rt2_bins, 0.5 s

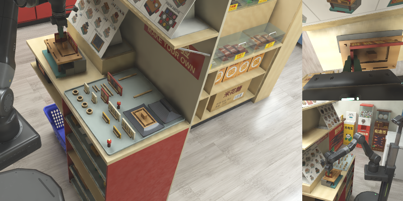R 586 324 139, 1 0 -100, -26 -97 0, 7. Base. Camera -240 -1009 1179, 57 44 -69, 70 -70 12

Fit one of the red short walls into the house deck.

0 128 128 123 128 128 128 255 128 128 128
